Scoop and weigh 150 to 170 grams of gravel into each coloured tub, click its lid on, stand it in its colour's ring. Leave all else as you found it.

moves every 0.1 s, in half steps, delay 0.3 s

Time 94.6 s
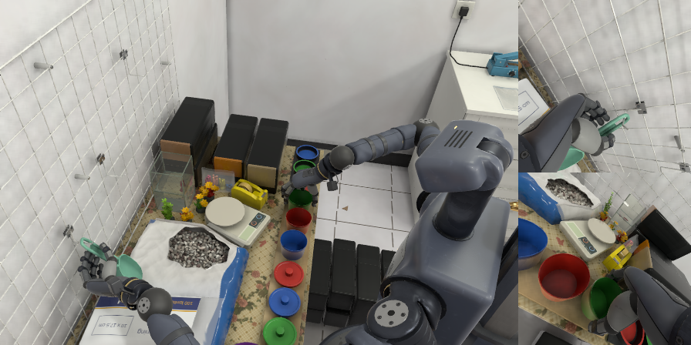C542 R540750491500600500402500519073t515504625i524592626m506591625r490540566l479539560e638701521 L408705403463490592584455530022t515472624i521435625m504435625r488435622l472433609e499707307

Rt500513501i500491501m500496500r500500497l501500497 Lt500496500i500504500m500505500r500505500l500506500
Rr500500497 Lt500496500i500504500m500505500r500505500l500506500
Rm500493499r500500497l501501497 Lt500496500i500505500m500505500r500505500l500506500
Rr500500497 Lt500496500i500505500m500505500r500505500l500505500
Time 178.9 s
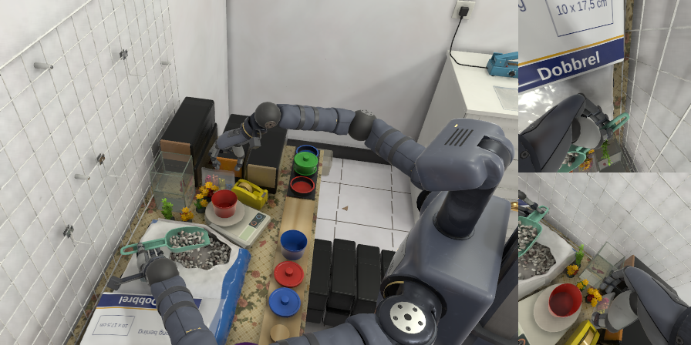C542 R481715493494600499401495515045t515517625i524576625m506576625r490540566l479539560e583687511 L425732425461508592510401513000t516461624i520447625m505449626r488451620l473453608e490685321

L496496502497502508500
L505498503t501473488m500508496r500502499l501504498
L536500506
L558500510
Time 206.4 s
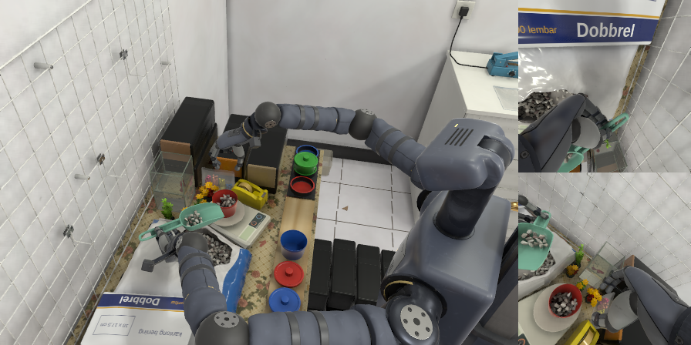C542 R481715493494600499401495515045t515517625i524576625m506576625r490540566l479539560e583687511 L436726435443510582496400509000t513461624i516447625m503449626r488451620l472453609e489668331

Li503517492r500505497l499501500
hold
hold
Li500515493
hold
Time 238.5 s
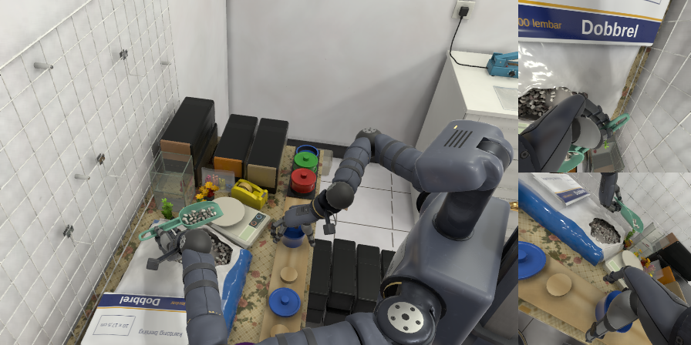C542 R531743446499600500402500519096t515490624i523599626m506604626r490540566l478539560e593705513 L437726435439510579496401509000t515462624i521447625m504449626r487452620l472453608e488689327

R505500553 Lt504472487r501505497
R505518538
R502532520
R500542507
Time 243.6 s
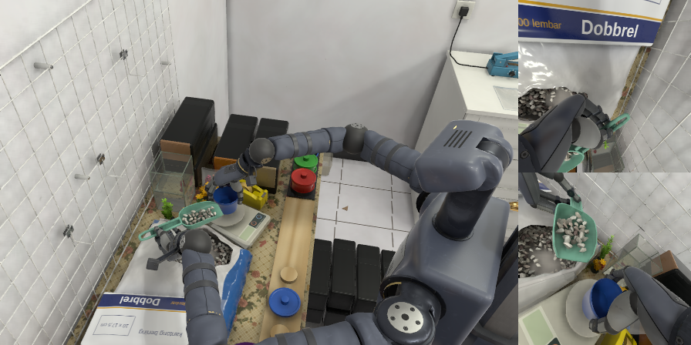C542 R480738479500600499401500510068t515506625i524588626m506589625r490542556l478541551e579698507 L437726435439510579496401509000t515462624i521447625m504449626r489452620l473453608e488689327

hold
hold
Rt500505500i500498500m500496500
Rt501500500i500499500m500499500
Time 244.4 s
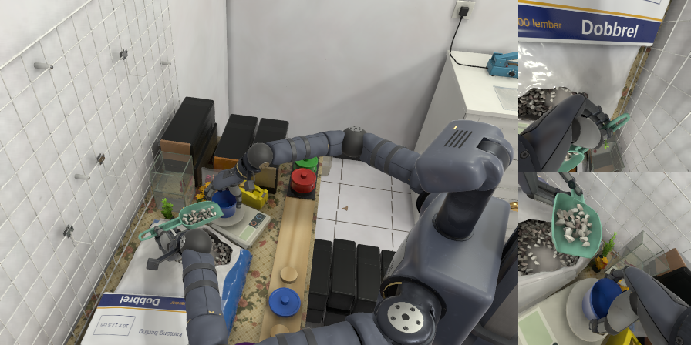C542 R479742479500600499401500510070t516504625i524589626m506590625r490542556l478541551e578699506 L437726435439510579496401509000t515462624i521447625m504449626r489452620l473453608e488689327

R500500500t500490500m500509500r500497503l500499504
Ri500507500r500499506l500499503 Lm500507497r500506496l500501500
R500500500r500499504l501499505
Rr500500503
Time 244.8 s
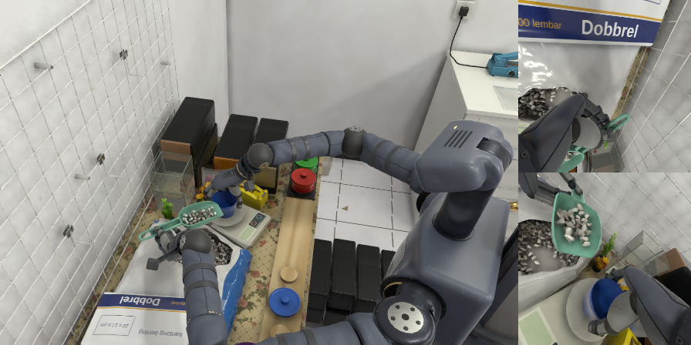C542 R479742479500600499401500510079t515500625i524594626m506595625r490542556l478541552e578699506 L437726435439510579496401509000t515462624i521447625m504449626r489452620l473453608e488689327

R500494500r500500502l501499504
R500484500r500500502l500500502
R500466500r500500502
R502448501r500500502l500500501
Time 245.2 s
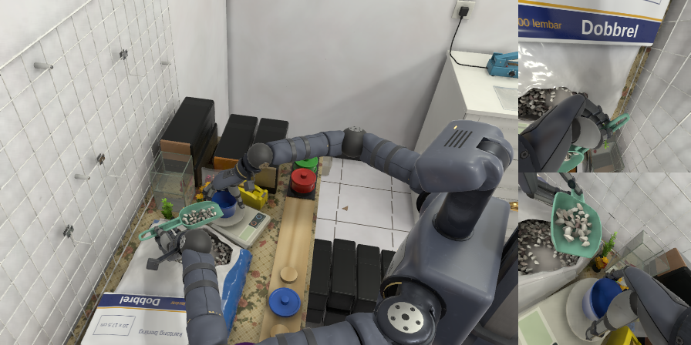C542 R479742479500600499401500510093t515493625i524601626m506601625r490540562l479540557e578699506 L437726435439510579496401509000t515462624i521447625m503449626r488452619l472453608e488689327

R503438507t500507500i500493500m500491500r500500502
R504436517501502503500t500511500i500489500m500488500
R505436529500504504500t500510499i500490499m500488500
R508438545500504504500t500509499i500491499m500488500e517468515
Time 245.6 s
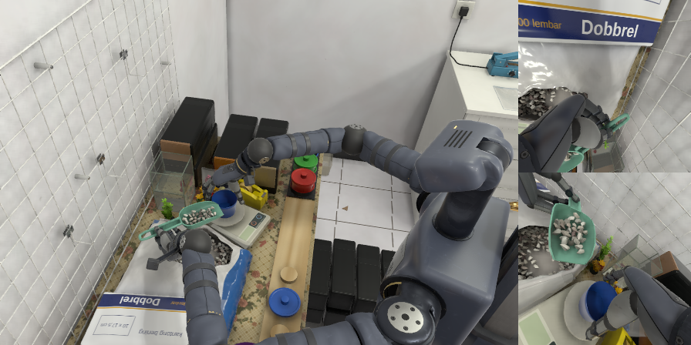C542 R479734479500600499401500510093t515493625i524600626m506601625r490540565l479539559e578695507 L437726435439510579496401509000t515462624i521447625m503449626r488452619l472453608e488689327

R510444553499504506500t499511500i500489500m500488500
R509454550499504506500t499503500i500497500m500496500
R506468536498504503500t500507500i499497500m500499500r500500499l500500499
R503482518t500502500i500497500m500497500r500501500l501500500
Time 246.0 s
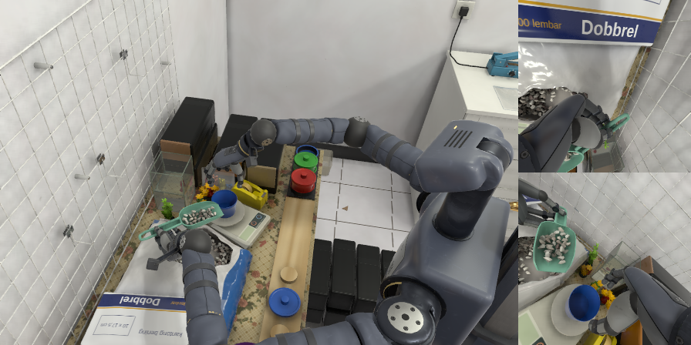C542 R480722485497600499401497512068t516505624i524588625m506587625r490540566l479539560e580691509 L437726435439510579496401509000t515462624i521447625m503449626r488452619l472453608e488689327

R501492506t500504500i500495500m500495500
Rt500504500i500495500r500500501
Rt500504500m500498500
Rt500504500m500498500r500500499
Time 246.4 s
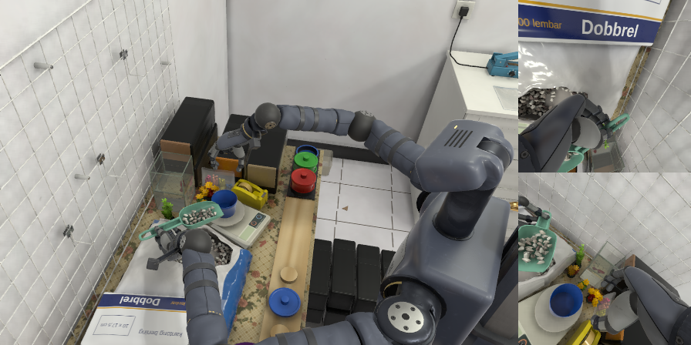C542 R481715493495600498401495515054t515513624i524582625m506581625r490540565l479539559e583688511 L437726435439510579496401509000t515462624i521447625m503449626r488452619l472453608e488689327

Rt500502500i500499500m500499500r499500500
Rt500503500i500498500m500498500 L501498503500500500500
Rt501500500i500499500m500501500 L501496510499498502500m502507496r502507496l499500500
Rt500499500m500501500 L501492524496496507500
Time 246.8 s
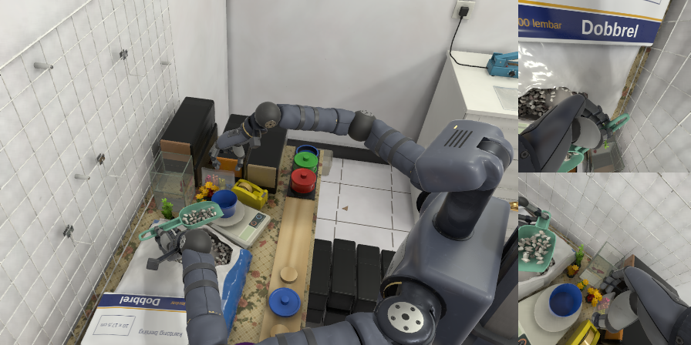C542 R481715493495600498401495515044t515517624i524577625m506576625r490540566l479539560e583688511 L437726435439510579496401509000t515462624i521447625m503449626r488452619l472453608e488689327

Rt500499500 L502486539494494510500
L503482549490490513500r500505497l500501500
Rr501500500 L504480554489488514500
L506478555488490519500
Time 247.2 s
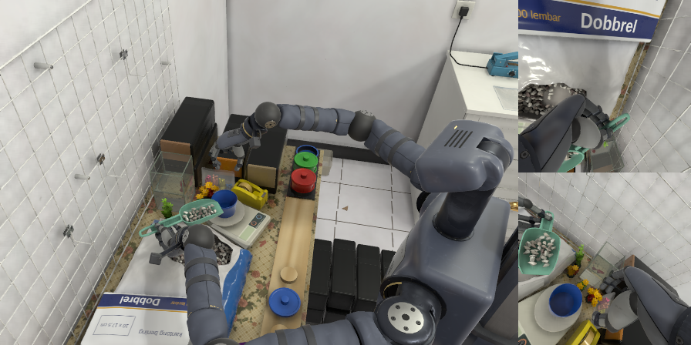C542 R481715493495600498401495515044t515517624i524576625m506576625r490540566l479539560e583688511 L437725440437509577500401512000t515462624i521447625m505449626r489451619l472452609e487689333

L508476547487492520500
L511474535485494524500
R500498500 L512470522483496527500
L516470512483498527500
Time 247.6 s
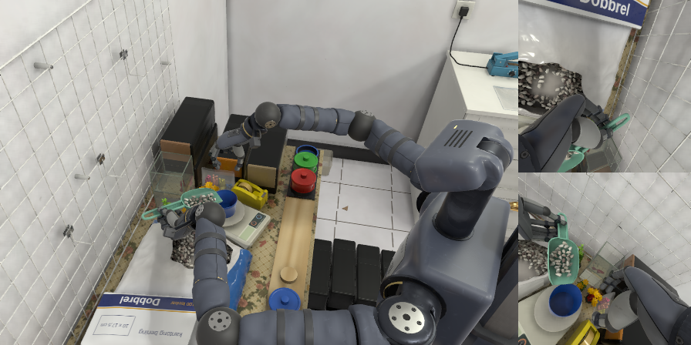C542 R481715493495600498401495515044t515517624i524576625m506577625r491540566l479539560e583688511 L437720451430507571512403521000t515462624i521447625m505449626r488451619l472452609e487687348

L519472512483500527500e504478528
L519474512486500527500r501506497l501501499e504476524
L517476511488500523500e504484524
L515480507489500517500
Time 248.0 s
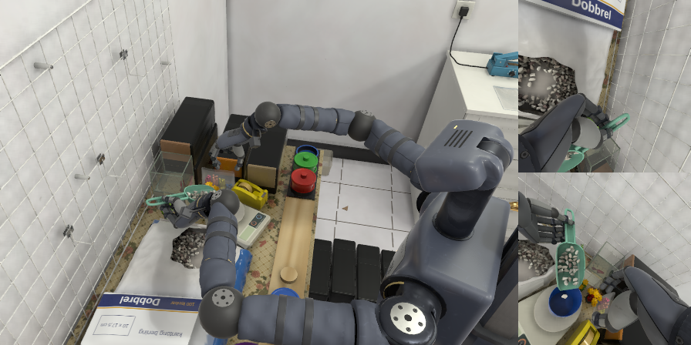C542 R481715493495600498401495515044t515517624i524576625m506577625r491540566l479539560e583688511 L440715454428503570528410532000t515462624i521447625m505449626r488451619l472452609e487684354

L511482505492500514500
L510486506493500512500
L512488507494500510500
L512488507494498510500
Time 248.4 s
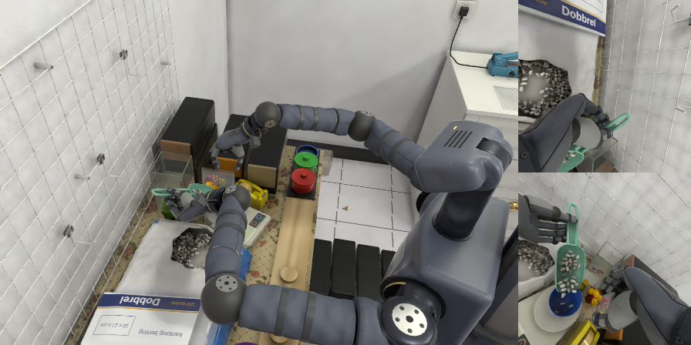C542 R481714493495600498401495515044t515517624i524576625m506577625r491540566l479539560e583688511 L443710456428498570542419540000t515462624i521447625m505449626r488451619l472453608e488681358

L512486507493500512500
L514484508493500515500
L516482508493500515500
L515484507493500512500
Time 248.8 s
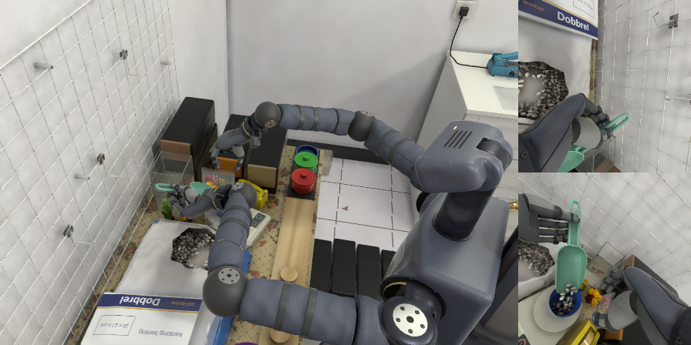C542 R481715493495600498401495515044t515517624i524576625m506577625r491540566l479539560e583688511 L445707458428496570548425545000t515462624i521447625m505449626r488452619l472453608e489679361

L510488506495500509500
L507494504
L502498501499500502500
hold
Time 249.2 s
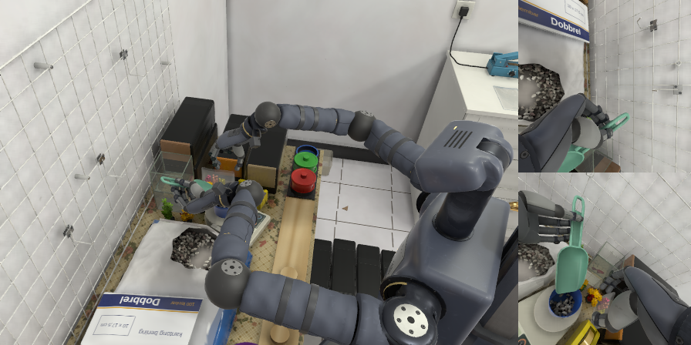C542 R481715493495600498401495515044t515517624i524576625m506577625r491540566l479539560e583688511 L449703460429492570556433549000t515462624i521447625m505449626r488452619l472453608e490677365

hold
L492496497501504498500
L479492496504510498500
L460488492503522499500
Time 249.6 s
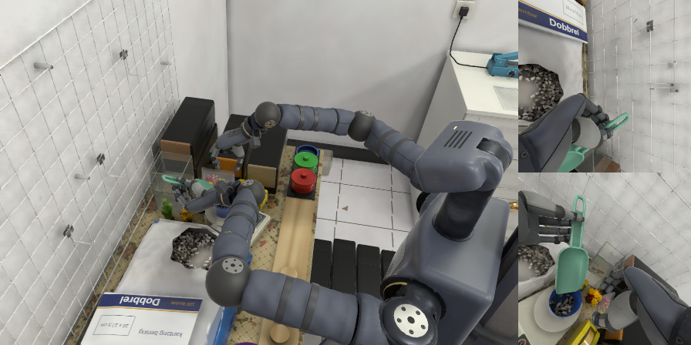C542 R481715493495600498401495515044t515517624i524576625m506577625r491540566l479539560e583688511 L449703460429492570556433549000t515462624i521447625m505449626r488452619l472453608e490677365

L448490489502534501500
L441496485500542504500
L441502485498546511500t504471487i499518491m500508495r501506496l500499501e492502425
L447506486497550512500e495506436
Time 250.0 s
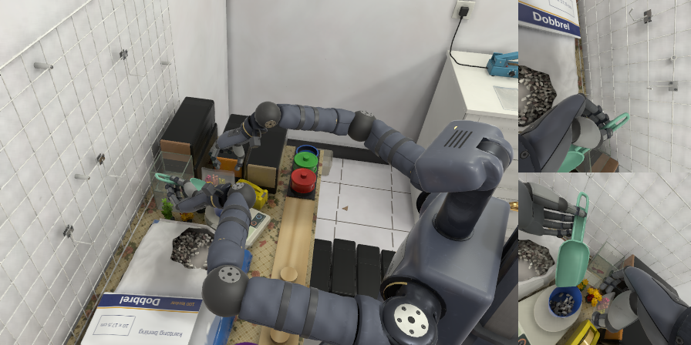C542 R481715493494600498401495515044t515517624i524576625m506577625r491540566l479539560e583688511 L443701460438491578561432541000t515462624i521447625m505449626r488452619l473453608e488676360

L454506488497550512500e498508447
L465508485499550513500i502516493r501504498e499524452
Re498502499 L476510485499548516500e500538462
Re498502499 L489508484502546520500t502471487i501517492e501546468
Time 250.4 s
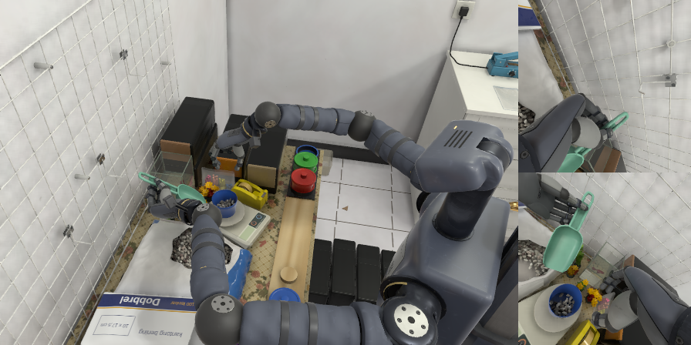C542 R481714493494600498401495515044t515517624i524576625m506577625r491540566l479539560e583688511 L432702457472489595577438516000t516462624i517447625m505450625r488453618l472452609e487678342

L501506484505544522500i496519491
L510510480507542523500
L515514479509536524500i501518492
L523526479510526525500
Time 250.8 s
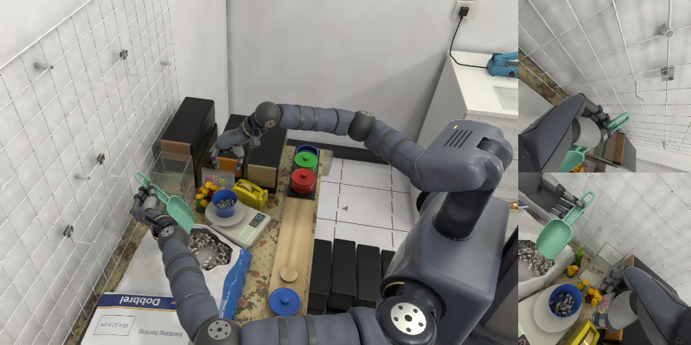C542 R481714493494600498401495515044t515517624i524576625m506577625r491540566l479539560e583688511 L430703454507486599585449487000t517461624i519447625m505450625r488453618l472452609e487686336

L529534480511514523500e510560480
L528540482509506520500
L523540489506502513500t501472486i503517492r501502499
L511544493502500504500e508530495
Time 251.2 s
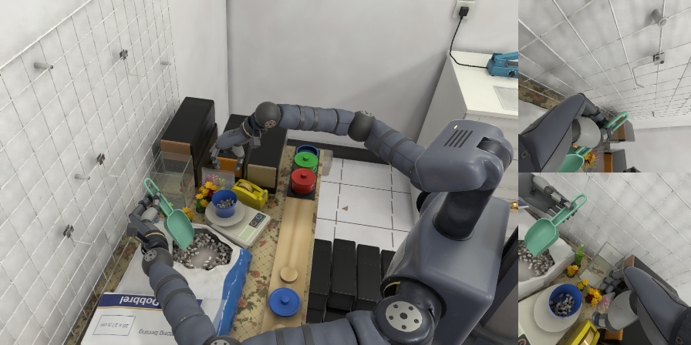C542 R481715493494600498401495515044t515517624i524576625m506577625r491540566l479539560e583688511 L435707450528484595588465468000t517461624i516447625m505450625r489454618l472452609e488694333

L503540499497500493500
L492536505492502483500t498472486i498519490r500501499
L484534507487502475500e487450525
L482532503485500472500e486438527
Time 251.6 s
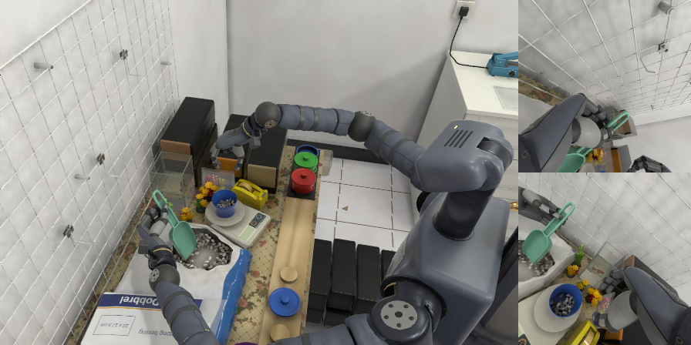C542 R481715493495600498401495515044t515517624i524576625m506577625r491540566l479539560e583688511 L439716448531483594590472466000t518461624i522447625m505450625r489453618l472452609e490704330

Re501494503 L483532494483498471500e491436523
L485528482484490473500
L493524472486484477500
L502522466490478482500
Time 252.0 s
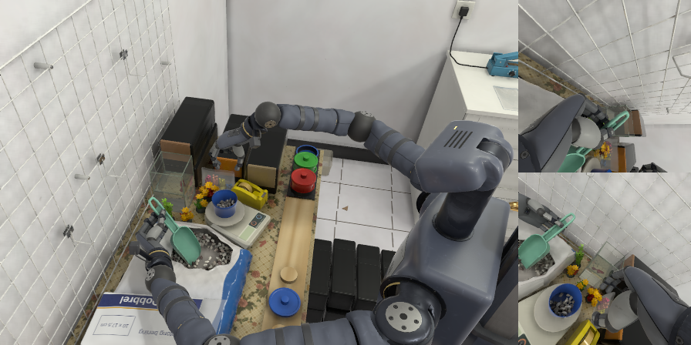C542 R481715493495600498401495515044t515517624i524576625m506577625r491540566l479539560e583688511 L436723449528486595582452469000t518461624i520447625m505450625r489453618l472452609e488695335

L511514467496476488500t497472487i499518492r500501499
L520510468497476493500
L524506468498476496500
L529504468498474499500t495471486i495519490
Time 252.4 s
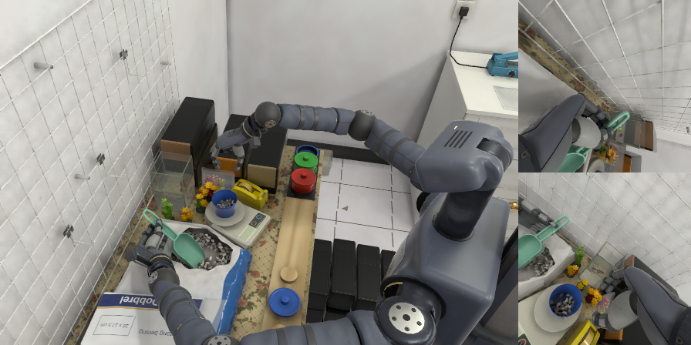C542 R481714493495600498401495515044t515517624i524576625m506577625r491540566l479539560e583687511 L434728443513490599576438484000t518461624i520447625m505450625r489452618l472452609e488689331

L532502468499472502500
L534500472501474503500e545590473
L539500479503478502500e543580484
L535504489501484498500i500518492m500507497e531560496
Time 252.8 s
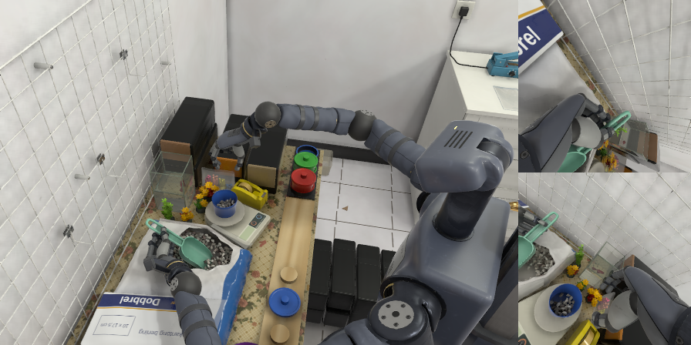C542 R481715493495600498401495515044t515517624i524576625m506577625r491540566l479539560e583687511 L440729436492492599576435501000t518461624i520447625m505450625r489452618l472452609e496711317

L533516499503490492500t503468484m500509496r499497502e520538503
L528526508502498485500e507518504
L501524503500502481500
L494532506499502478500t499469484m501509495r500500501
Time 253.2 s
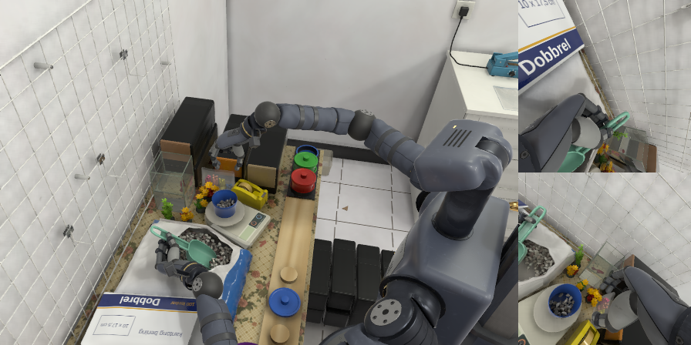C542 R481715493495600498401495515044t515517624i524576625m506577625r491540566l479539560e583687511 L446730433478492597574433511000t519461624i524446626m504450625r489451619l472452609e502723315

L494532506501502479500
L498526503499502483500i494520490r500501500
L496524502498502487500
L494518501501500487500t500469484i495518492r500502499
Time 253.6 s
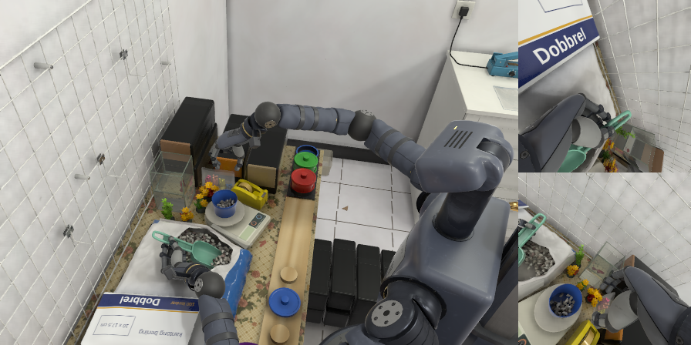C542 R481714493495600498401495515044t515517624i524576625m506577625r491540566l479539560e583687511 L445734433477495597564424511000t520460624i525446626m504450625r488449621l473452609e501721316

L492516502503500483500
L485514502504500479500
L478512501505498477500
R499502502 L472510499504496474500
